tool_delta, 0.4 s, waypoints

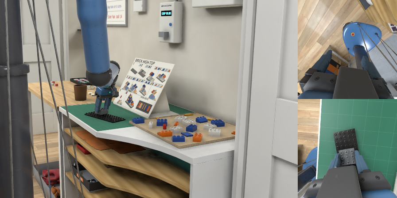R -231 409 1808, -26 93 25, 70 1 71, 46. L -573 352 1535, -2 100 -8, 90 -1 -43, 94. Base. Camera 451, 0 19 98, 100 -1 0

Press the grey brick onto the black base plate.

R499500507500500500490 L500500500500500500500 B500500500
